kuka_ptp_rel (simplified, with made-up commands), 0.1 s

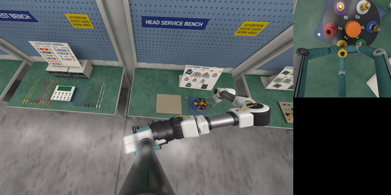R joints 24 114 -75 97 115 -40 -2, 173 -767 140, 3 -1 -100, 93 -38 3, 11, tips 0 -11 199, 10 6 199, -11 6 199. Torso joints 481. Base. Camera 27 -28 1180, 35 -9 -93, -26 -96 -1

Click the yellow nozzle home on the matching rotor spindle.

PTP_REL {A1 -0.06, A2 -0.24, A3 -0.13, A4 -0.12, A5 -0.09, A6 0.21, A7 0.04}
GRIP(23.5)
